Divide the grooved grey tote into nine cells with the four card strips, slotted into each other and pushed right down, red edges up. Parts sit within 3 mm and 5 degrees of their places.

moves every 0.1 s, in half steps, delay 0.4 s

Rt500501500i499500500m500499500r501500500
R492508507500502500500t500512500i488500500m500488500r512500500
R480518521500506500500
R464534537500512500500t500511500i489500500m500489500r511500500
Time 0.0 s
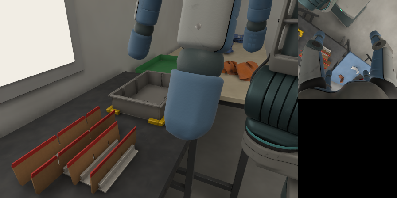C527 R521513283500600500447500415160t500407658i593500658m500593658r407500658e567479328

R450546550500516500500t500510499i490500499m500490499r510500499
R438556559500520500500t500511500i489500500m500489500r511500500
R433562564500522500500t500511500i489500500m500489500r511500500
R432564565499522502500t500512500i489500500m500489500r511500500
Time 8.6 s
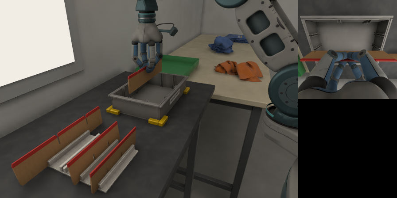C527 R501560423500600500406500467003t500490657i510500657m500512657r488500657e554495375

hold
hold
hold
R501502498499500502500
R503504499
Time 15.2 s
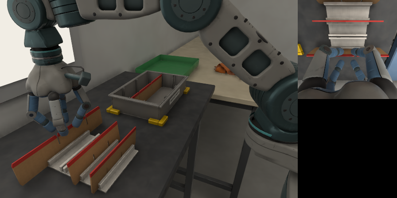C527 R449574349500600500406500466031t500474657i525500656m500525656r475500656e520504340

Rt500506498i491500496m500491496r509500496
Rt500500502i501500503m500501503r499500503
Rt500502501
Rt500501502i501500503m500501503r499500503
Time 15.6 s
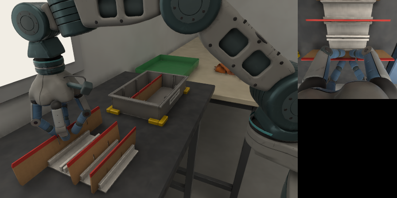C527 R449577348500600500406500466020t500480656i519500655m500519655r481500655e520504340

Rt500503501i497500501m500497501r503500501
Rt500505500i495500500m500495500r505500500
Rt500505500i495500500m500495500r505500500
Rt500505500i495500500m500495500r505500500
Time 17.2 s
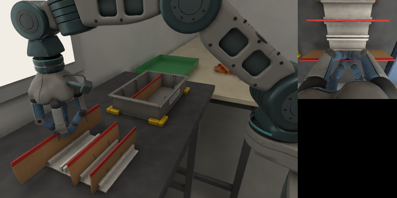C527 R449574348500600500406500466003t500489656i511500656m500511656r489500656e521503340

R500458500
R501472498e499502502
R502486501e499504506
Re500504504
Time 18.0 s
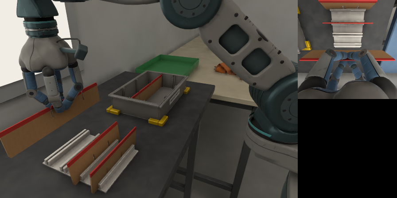C527 R449558349500600500406500466003t500489656i511500656m500511656r489500656e520502340

hold
R509498509500514500500
R519494520500528500500
R534490534500544500500
R542488544500556500500e540466519
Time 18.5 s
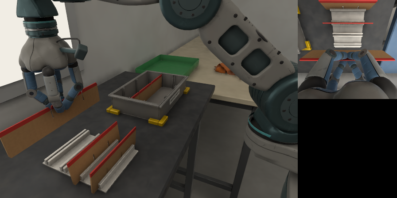C527 R449558348500600500406500466003t500489656i511500656m500511656r489500656e520502340

R546488550500566500500
R549488552500568500500
R551492553500570500500
R553494554500570500500
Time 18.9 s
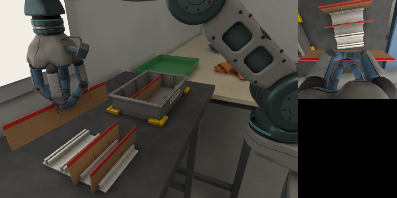C527 R454557353500600500401500489003t500489656i511500656m500511656r489500656e526497342

R551496553500570500500
R551498553498570499500
R552500556500570500500
R553500554500570500500
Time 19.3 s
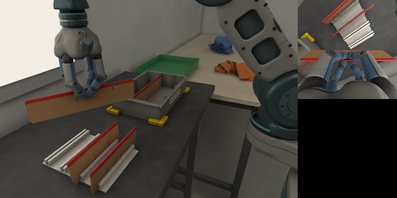C527 R464555364500600500407500538003t500489656i511500656m500511656r489500656e535492347

R551500553500570500500
R551500553500570500500
R553500554498570499500
R551500553498568499500
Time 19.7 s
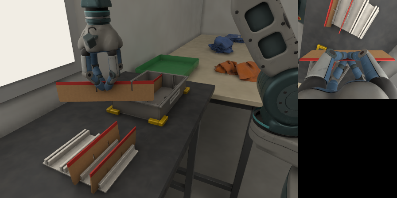C527 R475555376500600500438500578003t500489656i511500656m500511656r489500656e544488351

R551500553501568498500
R551500553501570498500t500519488m500468476r532500475
R551500553500570500500
R550500555500570500500
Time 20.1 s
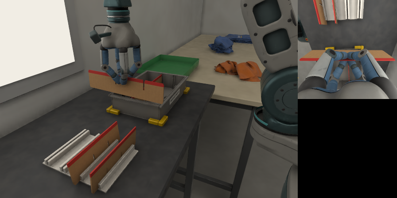C527 R486555387500600500483500599003t500489656i511500656m500511656r489500656e551486354

R551502553500570500500
R551502553501570498500
R551504553501570498500
R549508552500568500500
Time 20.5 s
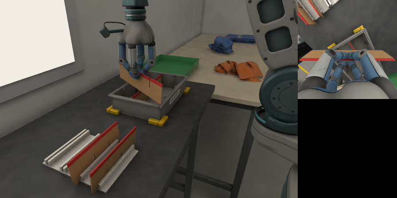C527 R496555398500600500533500594003t500489656i511500656m500511656r489500656e555484357

R544512545502560501500
R538514539502552501500
R526512528501538498500
R517510519501526498500
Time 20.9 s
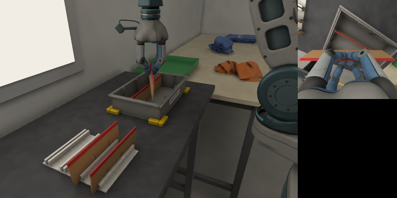C527 R506556409500600500575500566003t500489656i511500656m500511656r489500656e559484360

R507508508
R504508502500504500500
R500506500
R500504500
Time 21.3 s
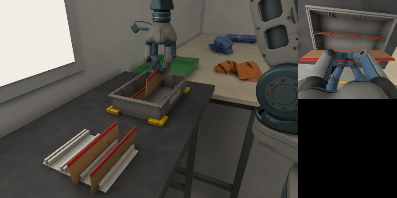C527 R513558416500600500593500537003t500489656i511500656m500511656r489500656e560485362

hold
hold
R500500500
hold
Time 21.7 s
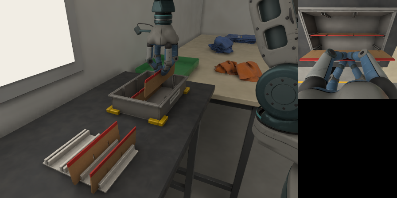C527 R514560417500600500594500534003t500489656i511500656m500511656r489500656e560485363

hold
R501504498
R502506496
R501510498
R501512498
R500518500
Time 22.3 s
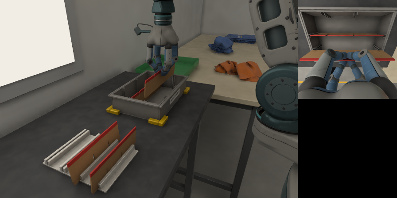C527 R514560417500600500594500534003t500489656i511500656m500511656r489500656e560485363

R500520500
R497526501
R498532499499500497500
R497534501
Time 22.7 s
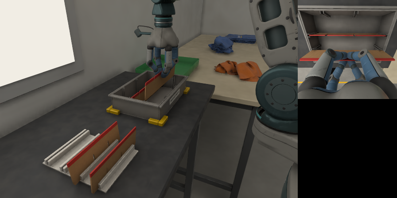C527 R514563417500600500594500534003t500489656i511500656m500511656r489500656e560485363

R497534501500500496500
R499534502500500496500
R498534499
R500528500499500497500
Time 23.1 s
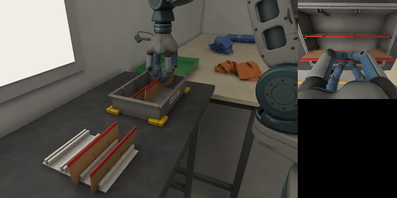C527 R514568417502600499594499534003t500489656i511500656m500511656r489500656e558486364

R500522500
R500516500
R500510500
hold
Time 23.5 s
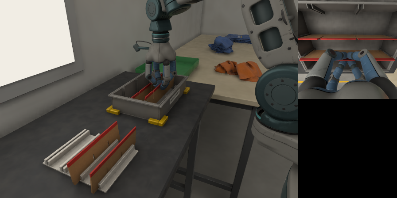C527 R514576417504600499594497534003t500489656i511500656m500511656r489500656e556487366

hold
Rt500509495i483500490m500482489r518500489
Rt500499500i501500500m500499500r501500500
Rt500498500i502500500m500502500r498500500
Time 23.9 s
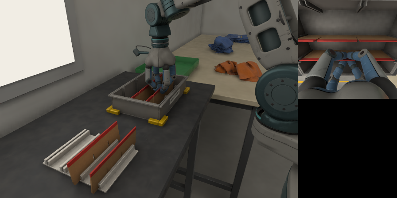C527 R514578417504600499594496534003t500489656i511500656m500511656r489500656e555488366

Rt500496500i504500500m500504500r496500500
hold
Rt500498500
hold
Rt500501500
R500492500t500500501i501500500m500501500r499500500
R500480500t500499500i502500500m500502500r498500500
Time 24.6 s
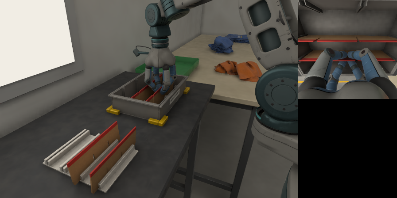C527 R514578417505600499594496534012t500484656i515500656m500515656r485500657e555488366

R499466497t500489501i511500501m500512501r488500501
R497458496t500488501i511500501e513494493
R494456478i510500501
R486458451499500502500r495500500
R473466424m500502500
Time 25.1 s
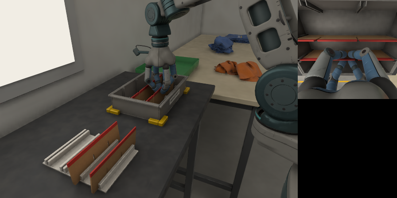C527 R514576417505600499594496534014t500484656i517500656m500517656r484500657e556487365

R469482408
R467494402500500500500
R468496400501500503500
R468498400
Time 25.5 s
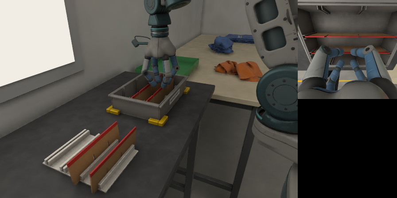C527 R512567410504600499594497534036t500473658i527500658m500527658r473500657e558484359

R467500402
R465504401
R466506399499500502500
R468508400
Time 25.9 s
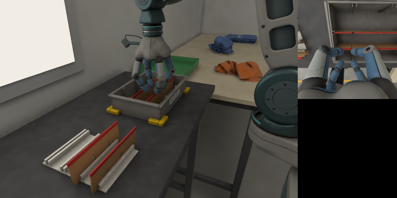C527 R505565390502600500594498534037t500472658i528500658m500528657r472500657e559481347

R470510401499500502500e496498466
R470510408e495500472
R473508421499500502500
R478506436
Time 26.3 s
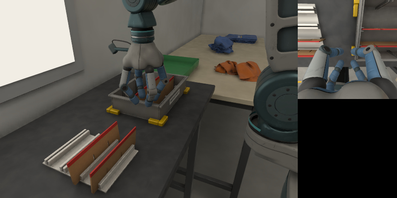C527 R498566369501600500594499534037t500472658i528500658m500528657r472500657e559479337

R484504455
R491504475
R497502489
hold
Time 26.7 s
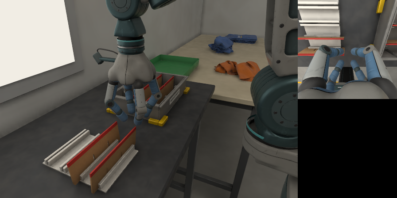C527 R492568351501600500594499534037t500472658i528500658m500528657r472500657e557479331

hold
hold
R496502491
R489504478
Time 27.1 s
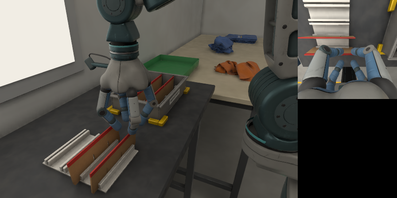C527 R491569346500600500594500534037t500472658i528500658m500528657r472500657e556479330

R482506463
R479508452
R477510446
R475512445t500501500i499500500m500499500r501500500
R480520457t500505498i493500497m500493497r507500497
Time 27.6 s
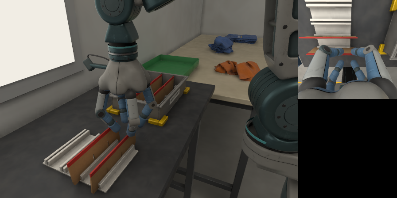C527 R489569343500600500594500534037t500472658i528500658m500528657r472500657e555480329

R485528473t500504500i495500500m500496500r504500500
R492528489t500505498i492500497m500493497r507500497
R497522496t500511495i483500492m500483492r517500492
R500512500t500502499i497500499m500497499r503500499
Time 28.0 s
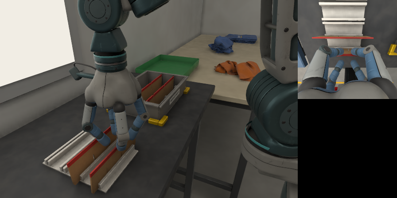C527 R484572332500600500594500534036t500473657i528500658m500528657r472500657e550480324

Rt500507497i489500495m500489495r511500495
Rt500495502i505500503m500505503r494500503
Rt500503499i494500498m500495498r505500498
Rt500509496i486500492m500486493r514500493
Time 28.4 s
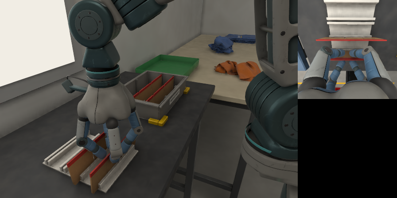C527 R483577329501600500594500534015t500482654i515500653m500516653r484500653e547481324

Rt500517490i475500483m500475484r525500484
Ri477500484
R500498500t500511493i477500484
R500486500t500510494
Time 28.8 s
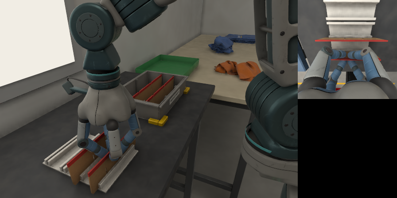C527 R483577329500600500594500534013t500482654i514500653m500514653r485500653e547481324

R500470500
R500450500
R500438500t500510495
R500438500m500479485
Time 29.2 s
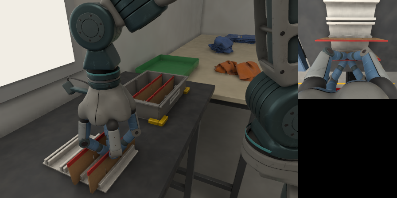C527 R483577329500600500594500534004t500488651i511500652m500511652r489500651e548481324

R500446500
R500460500
R500472500
R500486500
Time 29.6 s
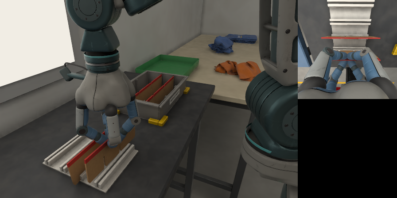C527 R483566329500600500594500534005t500488652i511500652m500511652r489500651e552480323

hold
R500500500
hold
hold
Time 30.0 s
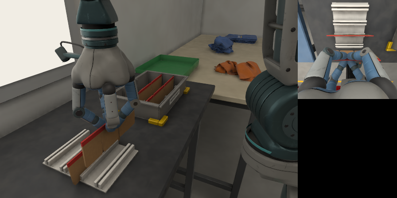C527 R483558329500600500594500534005t500488652i511500652m500511652r489500651e553479323

R505494521500488500500
R510490544500474500500
R517486573500458500500
R521484591500444500500
R523488604500436500500
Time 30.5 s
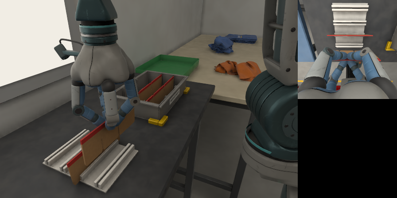C527 R483558331500600500593500537005t500488652i511500652m500511652r489500651e553479323

R526494610500432500500
R527500613500432500500e513504560
R527500613500432500500
R526500615500430500500
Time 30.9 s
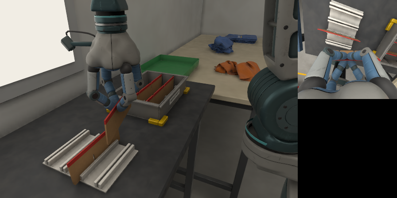C527 R487555348500600500573500568005t500488652i511500652m500511652r489500651e556480331

R525502612502430501500
R525504612502430501500
R526504610500432500500i478501485r520501486
R521508598500440500500i478501485r520501486
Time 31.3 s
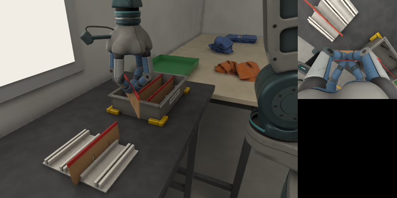C527 R492555372500600500532500595005t500488652i511500652m500511652r489500651e558481344

R518514583502448501500t500509495i478501485r520501486
R514516558502462501500i478501485m501478485r520501486
R509514537500474500500i478501485m501478485r520501486
R504512518500486500500i478502485m501478485r520502486
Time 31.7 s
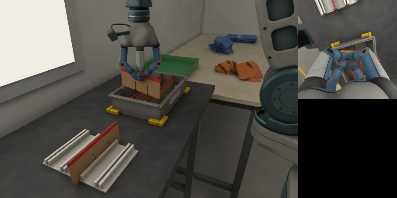C527 R497556394500600499485501599005t500488652i511500652m500511652r489500651e557484355

R501510507i478502485m501478485r520502486
R500508500502500501500i478502485m501478485r520502486
Ri478502485m501478485r520502486
Ri478502485m501478485r520502486
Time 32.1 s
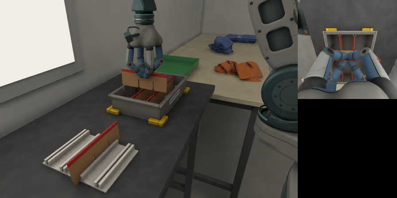C527 R499559404500600499465501594005t500488652i511500652m500511652r489500651e557486361

R500500500i478502485m501478485r520502486
Ri478502485m501478485r520502486
Ri478502485m501478485r520502486
Ri478502485m501478485r520502486
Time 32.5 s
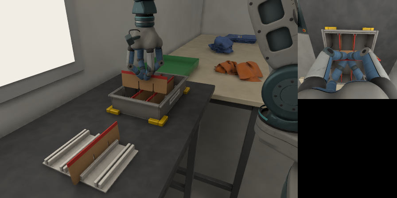C527 R499560404500600500465500594005t500488652i511500652m500511652r489500651e557486361

R500502500i478502485m501478485r520502486
R498504499i478502485m501478485r520502486
R498508499i478502484m501478484r520502486
R498512499i478502484m501478484r520502486
R500516500i478502484m501478484r520502486
R500518500i478502484m501478484r520502486
R500522500i478502484m501478484r521502486
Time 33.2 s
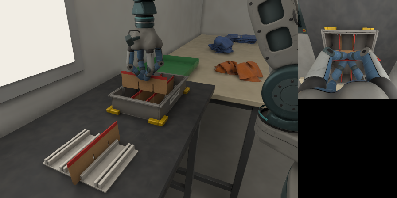C527 R499561403500600500465500594005t500488652i511500652m500511652r489500651e556486361

R500528500i478502484m501478484r521502486
R500532500i478502484m501478484r520502486
R503534499i478502484m501478484r520502486
R501536498i478502484m501478484r520502486
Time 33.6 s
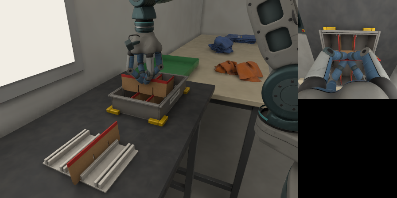C527 R499565403500600500465500594005t500488652i511500652m500511652r489500651e556486361

R500534500i478502484m501478484r520502486
R500530500i478502484m501478484r520502486
R500526500i478502484m501478484r520502486
R500518500i478503484m501478484r520503486
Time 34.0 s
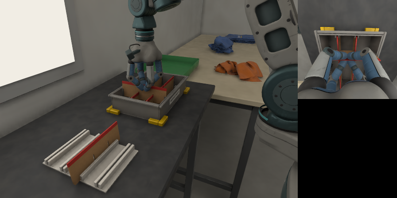C527 R499572403500600500465500594005t500488652i511500652m500511652r489500651e555487362

R500512500i477503484m501478484r521503486
R500506500502500501500i477503484m501478484r521503485
Ri478503484m501478484r520503485
R500504500i478503484m501478484r520503485
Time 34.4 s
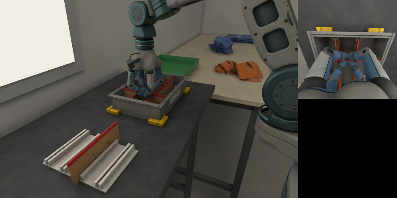C527 R499578403500600500465500594005t500488652i511500652m500511652r489500651e554488363

Ri478503484m501478484r520503485
Ri478503484m501478484r520503486
Ri477503484m501478484r520503486
Ri477503484m501478484r520503486
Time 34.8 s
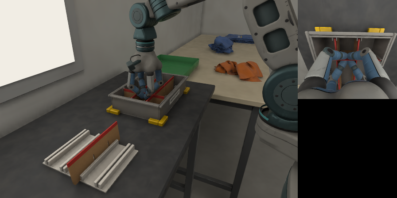C527 R499578403499600501465499594004t500488652i511500652m500511652r489500651e554488363

R500502500i477503484m501478484r520503486
R500490500t500508495i477503484m501478484r520503486
R500476500t500506497i483502489m501483489r516502490
R497460496500498500500t500502499i494501497m500494497r505501497
R495454488500492500500t500499500i501500500m500501500r499500500
R485456465498472499500t500497500i503500500m500503500r497500500
R475462438498450499500t500496500i504500500m500503500r496500500
R465472415500434500500
